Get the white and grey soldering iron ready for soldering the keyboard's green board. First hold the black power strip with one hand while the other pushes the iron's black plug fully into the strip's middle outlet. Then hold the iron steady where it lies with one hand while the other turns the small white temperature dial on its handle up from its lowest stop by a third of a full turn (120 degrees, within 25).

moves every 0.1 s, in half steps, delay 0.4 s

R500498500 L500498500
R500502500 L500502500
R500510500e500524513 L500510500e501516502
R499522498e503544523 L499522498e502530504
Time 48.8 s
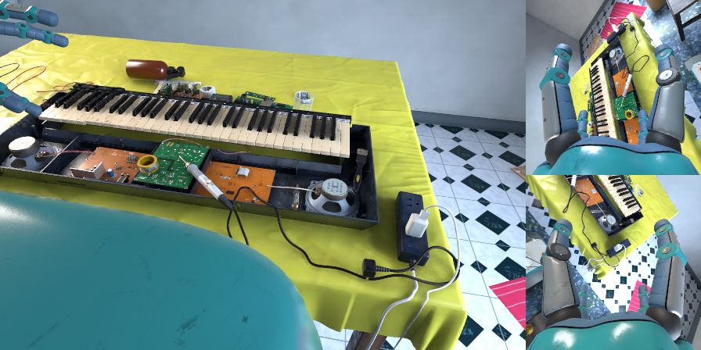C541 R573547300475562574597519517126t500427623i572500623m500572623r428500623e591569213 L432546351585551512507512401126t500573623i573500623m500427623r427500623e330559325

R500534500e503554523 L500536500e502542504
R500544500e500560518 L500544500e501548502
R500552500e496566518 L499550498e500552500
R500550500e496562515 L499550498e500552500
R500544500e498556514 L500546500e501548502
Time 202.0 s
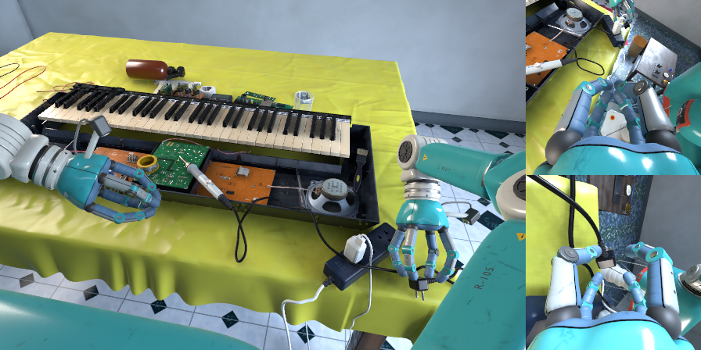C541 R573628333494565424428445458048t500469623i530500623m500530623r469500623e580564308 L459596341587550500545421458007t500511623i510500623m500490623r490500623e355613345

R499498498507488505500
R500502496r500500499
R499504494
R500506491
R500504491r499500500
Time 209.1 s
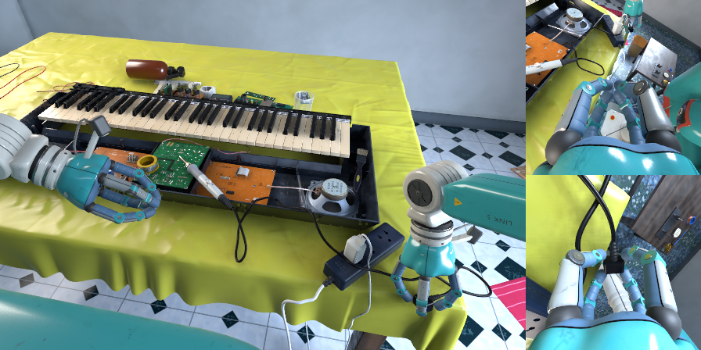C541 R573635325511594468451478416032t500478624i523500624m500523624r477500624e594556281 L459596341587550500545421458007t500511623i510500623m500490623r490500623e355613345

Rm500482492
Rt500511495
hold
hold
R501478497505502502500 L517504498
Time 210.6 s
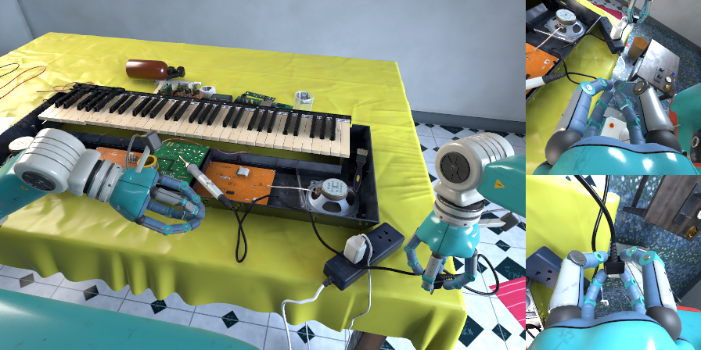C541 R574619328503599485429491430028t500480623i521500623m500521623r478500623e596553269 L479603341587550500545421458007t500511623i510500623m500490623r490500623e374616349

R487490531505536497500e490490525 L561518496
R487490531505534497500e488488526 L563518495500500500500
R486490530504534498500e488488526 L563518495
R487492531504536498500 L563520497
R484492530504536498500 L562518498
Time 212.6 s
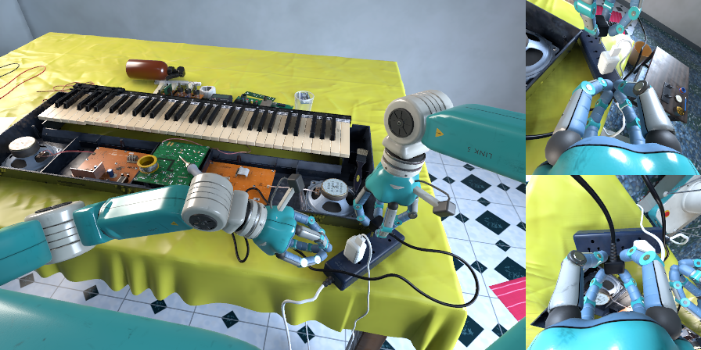C541 R556615351498600497402499520028t500480623i521500623m500521623r478500623e587548288 L528620339586550500546421458007t500511623i510500623m500490623r490500623e415619344

R492514493500498500500 L530512498
R493510495 L519516497
R497510495 L508518498500500500500
R498506496 L502512499
hold
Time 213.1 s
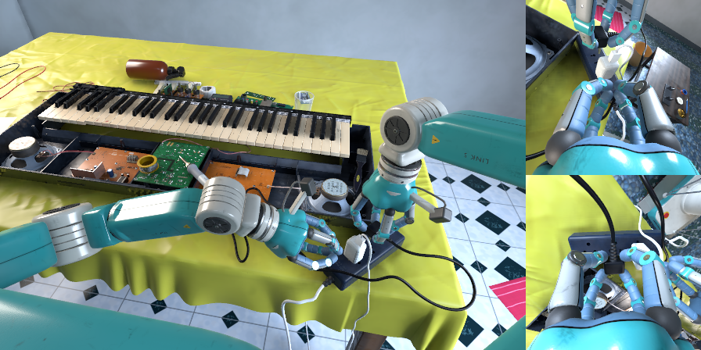C541 R554618349498600497402499518028t500480623i521500623m500521623r478500623e587548289 L535623339586550500546421458007t500511623i510500623m500490623r490500623e420618342

R499496498
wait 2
L499500498
L499504498
L499508498
L499508498
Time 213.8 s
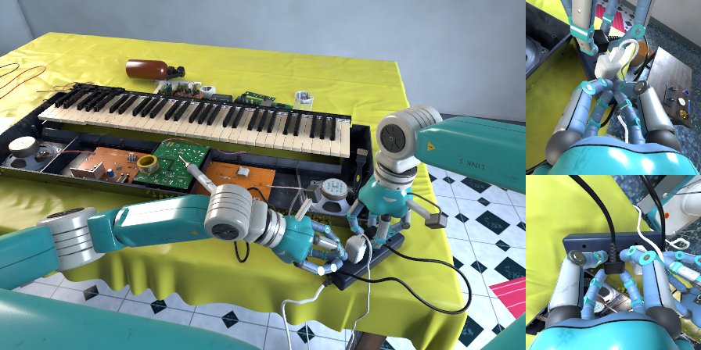C541 R554620349498600497402499518028t500480623i521500623m500521623r478500623e587548289 L536626339586550500546421458007t500511623i510500623m500490623r490500623e421619341

L501506497
L501508497
Lm500497501
Lm500495502
Lm500493503
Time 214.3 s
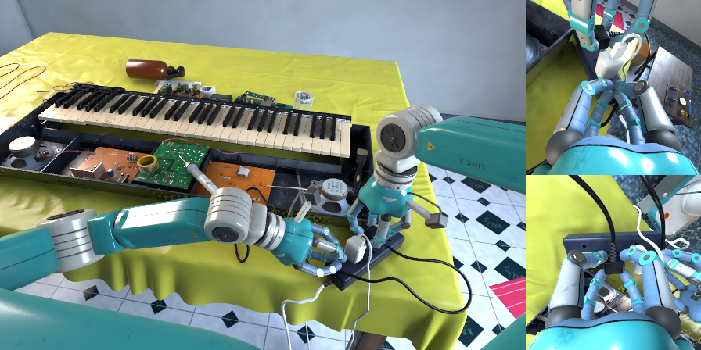C541 R554620349498600497402499518028t500480623i521500623m500521623r478500623e587548289 L536628339587550500546421458005t500511623i510500623m500492622r490500623e420620341

hold
Lm500492503
Lm500491504
Lm500490504
Lm500489504
Lm500489504
Lm500488504
Lm500488504
R500502500 Lm500487504
R500506500
R500508500 L501504497m500487504
R502508499
R501510497 L501504497m500487505
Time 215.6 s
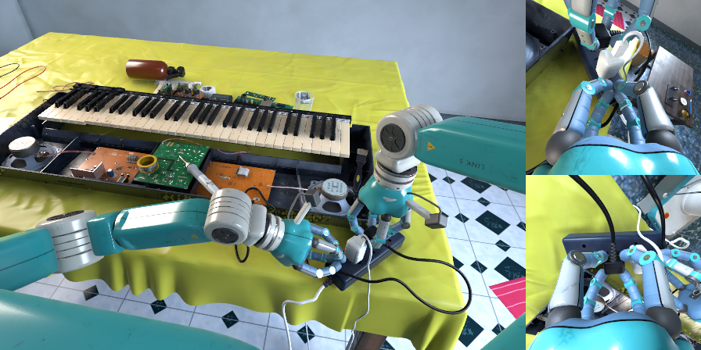C541 R554620349498600497402499518028t500480623i521500623m500521623r478500623e587548289 L536628339587550500545421458005t500511623i511500623m500492622r489500623e420620341

R499510498 Lm500487505
R499508498 Lm500486505
R502508499 L501504497
hold
hold
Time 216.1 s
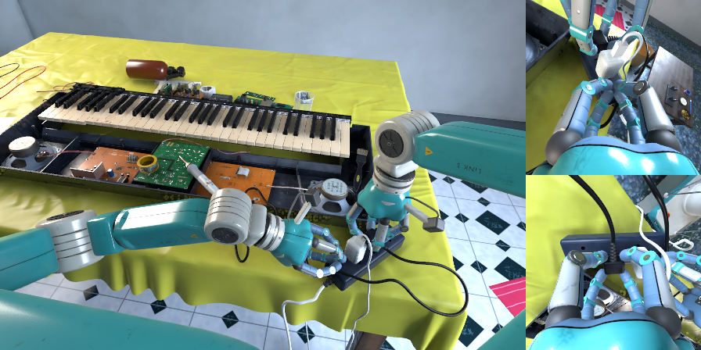C541 R554623349498600497402499518028t500480623i521500623m500521623r478500623e587549290 L536627339587550500545421458006t500511623i511500623m500491622r489500623e420620341

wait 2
Rt500515493i477500488m500477488r523500488
Rt500525485i464500475m500464475r537500475 L500504500
Rt500533475i456500460m500456460r545500460
Rm500456460r545500459
R499504498m500455459
R499506498t500529478 Lm500488504
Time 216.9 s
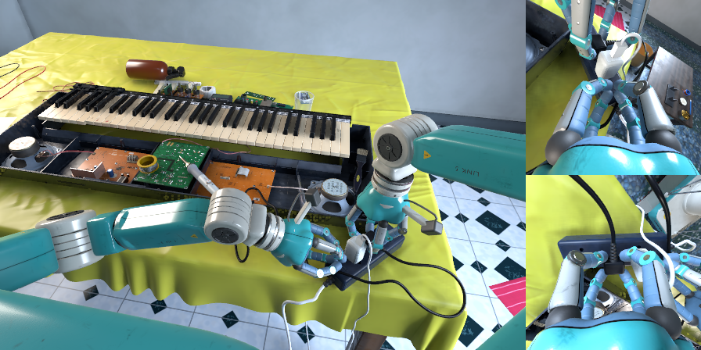C541 R554624349498600497402499519026t500482622i520500622m500521623r479500623e587550290 L536627339587550500545421458008t500511623i511500623m500489623r489500623e420620341

R502508499t500527480i457500460m500454458r544500461
R502512499 Lm500489504
R502514499
R502516499
R502520499
Rt500528479i457500461m500455460r543500461 Lm500490504
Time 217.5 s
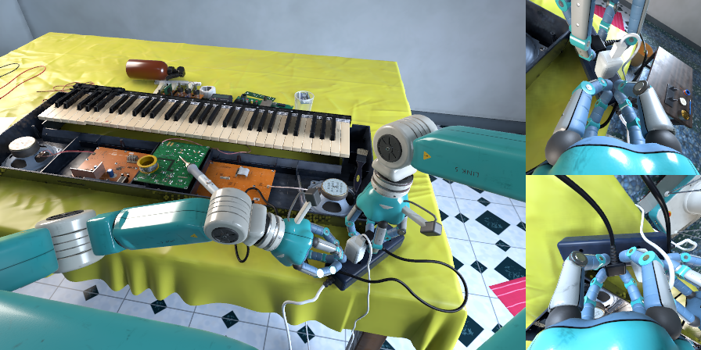C541 R554624349498600497402498519023t500485620i520500622m500521623r480500622e587550290 L536627339587550500545421458008t500511623i511500623m500489624r489500623e420620341

Lm500491503
R501510497
L502504499
hold
hold
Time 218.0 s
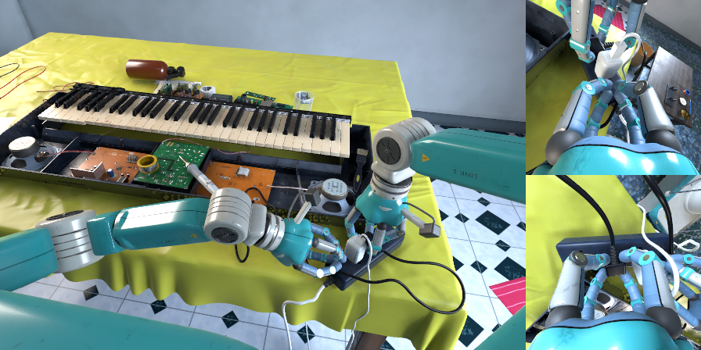C541 R554625349498600497402499520023t500485620i520500622m500521623r480500622e587550290 L536627339587550500545421458008t500511623i511500623m500489624r489500623e420620341

R501504497t500522485i464500473m500462473r536500474 Lm500491503
R499498498t500508496i485500494m500485494r515500494
Rt500499500i501500500m500501500r499500500
Rt500498500i502500500m500501500r498500500
Rt500497500i504500500m500501499r498500500 Lm500492502
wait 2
R499498498
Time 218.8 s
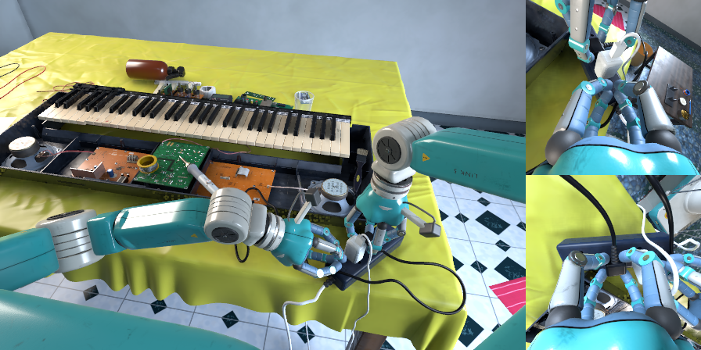C541 R554625349498600497402499519030t500482621i521500623m500525624r477500623e587550290 L536627339587550500546421458008t500511623i511500623m500489624r489500623e420620341

Rr500500499
Rt500500499i501500500m500501500r499500499
R499494498
R500490500m500502500
R500482500m500501500
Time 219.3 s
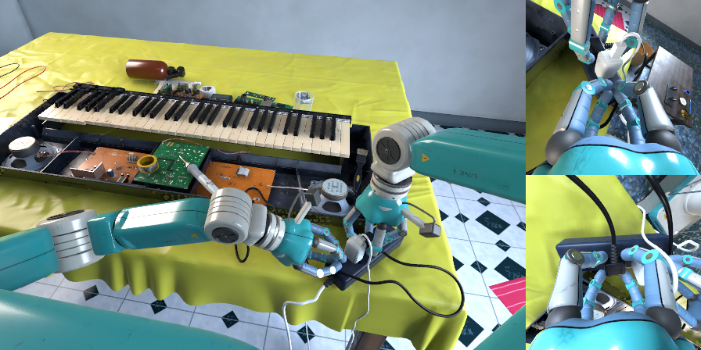C541 R554625349498600497402499519032t500480621i524500623m500525623r476500622e587550290 L536627339586550500546421458008t500511623i511500623m500490623r489500623e420620341

R502476499
R499474498504496498500m500499500
R497476499507494496500i501500500
R499484498t500497502r499500501
Rt500496502
Rt500495502i501500500r499500501
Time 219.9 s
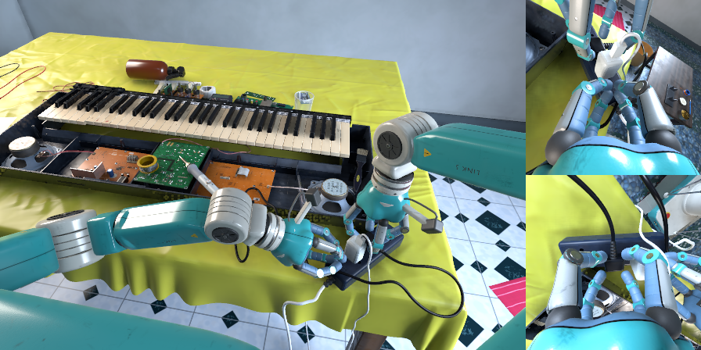C541 R554621349499600498402499517033t500480620i524500623m500526623r476500622e587549289 L536627339587550500546421458008t500511623i511500623m500490623r489500623e420620341

Rt500501501i497500500m500497500r503500500 Lm500492504
Rt500510501i489500500m500489500r511500500
Rm500489500r511500500
Rt500510500i488500500m500488500r511500500
Rt500505498i493500497m500492497r507500497
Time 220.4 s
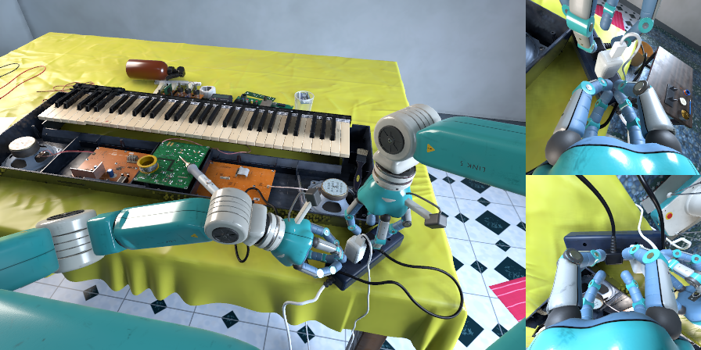C541 R554619349500600500401500516036t500476622i525500623m500525623r475500623e587548288 L536627339587550500546421458008t500511623i511500623m500490623r489500623e420620341

Rt500516491i477500486m500477486r523500486 Lm500493502
Rt500502500i497500499m500497499r503500499
Rt500511493i484500490m500484490r516500490
Rt500505497i491500496m500491496r508500496 L501504497
Rt500496502i505500503m500505503r495500503
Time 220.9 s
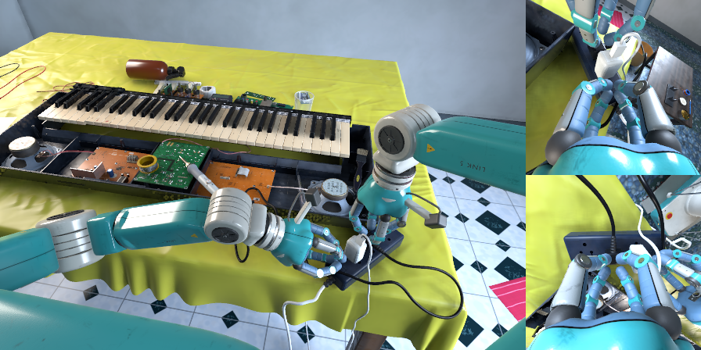C541 R554619349500600500401500516010t500489622i512500622m500512622r488500622e587548288 L536627339586550500546421458008t500511623i511500623m500489624r489500623e420620341

Rt500498502i502500502m500502502r497500502 Lm500492502
Rt500497503i504500503m500503503r497500504
Rt500503498i495500498m500494497r505500498
Rt500499500i501500501m500501501r499500501
Rt500499501r499500501
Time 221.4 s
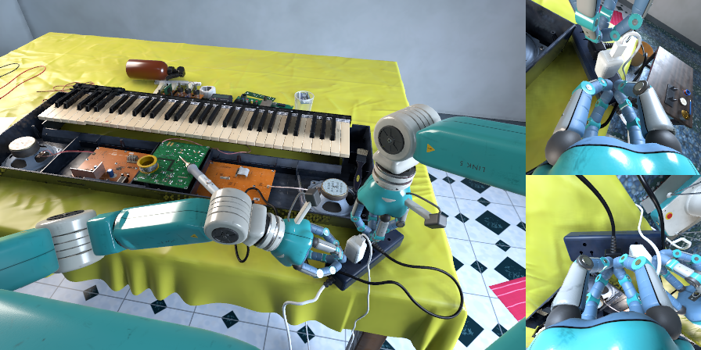C541 R554619349500600500401500516007t500490623i510500622m500510622r490500622e587548288 L536627339587550500546421458007t500511623i511500623m500491623r489500623e420620341

hold
hold
Ri501500501 Lm500491504
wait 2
R499504498
R499510498 Lm500491503
R501512497
R502512499
R499514498
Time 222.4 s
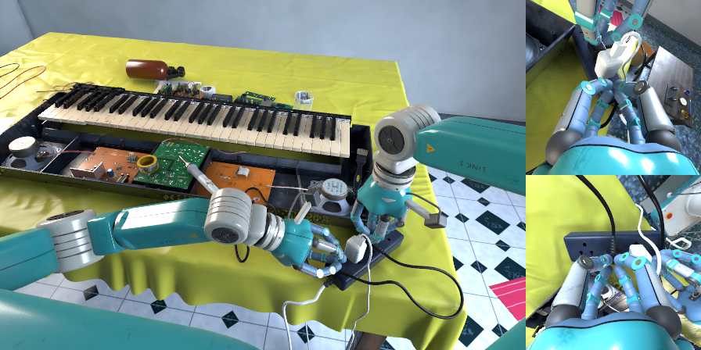C541 R554619349500600500401500516008t500489624i511500623m500510623r489500623e587548288 L536627339587550500546421458007t500511623i511500623m500490623r489500623e420620341

R499518498r499500500
R501522497t500499500
R501526497
R501526497r498500501
R501522497m500501501
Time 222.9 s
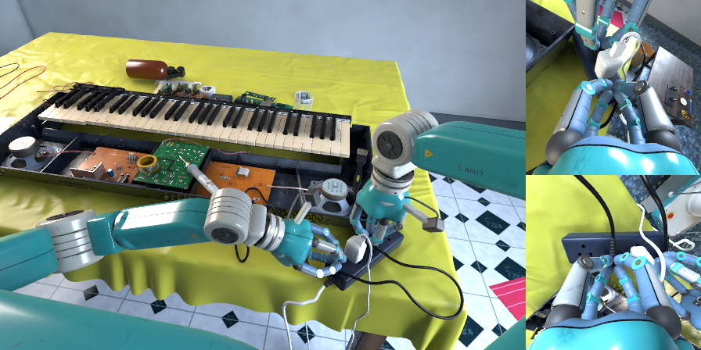C541 R554621349500600501401500516007t500490623i511500623m500510623r490500623e587549289 L536627339587550500545421458008t500511623i511500623m500490623r489500623e420620341

R501524497t500499501 Lm500492503
R501526497
Ri501500501
Rm500502501
hold
